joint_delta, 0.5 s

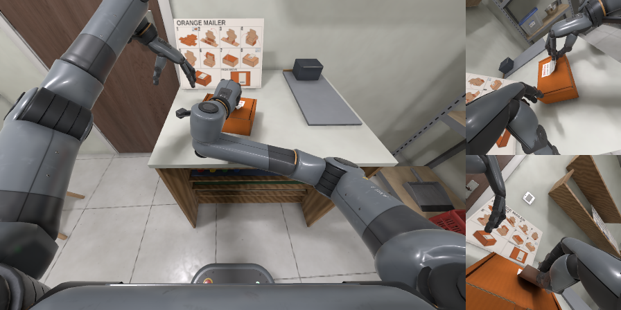R joints 57 21 -61 102 -20 -101 86, 623 13 927, 66 -16 -74, 68 -30 67, 0, tips 17 40 123, 24 50 125, 6 52 124, -12 44 119. L joints 80 42 -37 53 90 -96 -50, 703 209 950, 0 14 -99, -24 96 14, 96, tips 16 17 120, 29 -109 122, 6 -111 123, -18 -110 119. Torso joints 476. Base. Head 0 50. Camera 127 0 1226, 64 0 -77, 0 -100 0

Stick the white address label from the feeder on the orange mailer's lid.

R533497542477531516468500t506528486i498480490m500490494r500500500 L500500500501500500500500t500500500i500500500m500500500r500500500 B500500500 E499500
